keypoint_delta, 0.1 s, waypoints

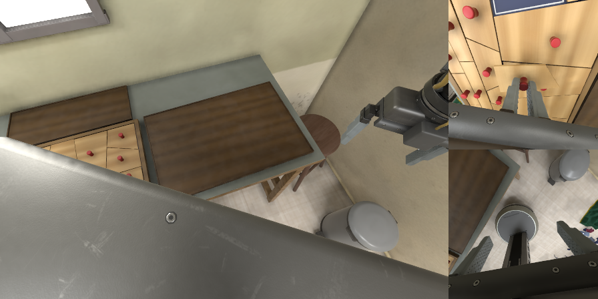R 295 340 180, 0 100 0, 93 1 -37, 110. L -592 577 213, 21 98 2, -7 0 100, 14. Base. Camera 667, 0 89 46, 100 0 0

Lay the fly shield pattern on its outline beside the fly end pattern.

R500500501499501497500500500 L405509467499501494498501505 B500500500
